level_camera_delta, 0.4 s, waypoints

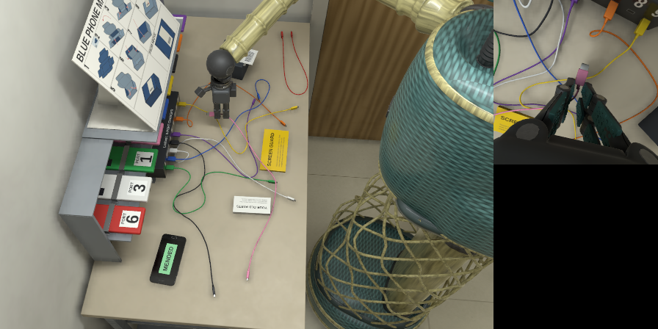R -86 1306 1020, -3 100 -1, -2 1 100, 15. Base. Camera 1396, 0 85 52, 100 0 0

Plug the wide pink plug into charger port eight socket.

R442541540500511502493
